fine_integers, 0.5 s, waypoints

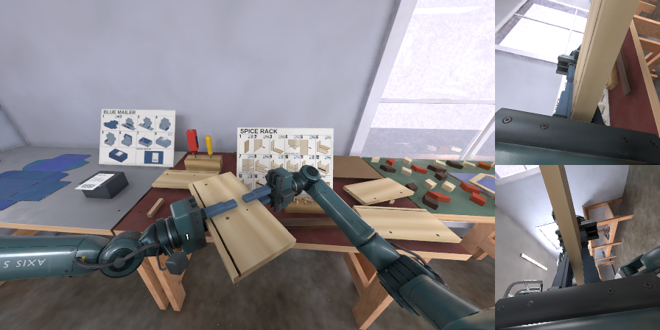R 422 -77 981, -34 94 0, 0 0 -100, 16. L 406 -34 981, 34 -94 0, 0 0 -100, 16. Base. Head -11 29. Camera 119 -17 1260, 86 -16 -49, -19 -98 0
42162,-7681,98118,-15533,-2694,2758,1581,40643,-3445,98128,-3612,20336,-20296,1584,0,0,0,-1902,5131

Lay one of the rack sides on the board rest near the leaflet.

42157,-7703,98109,-15532,-2690,2752,0,40659,-3460,98132,-3609,20346,-20292,3404,-2,2,-2,-1902,5131
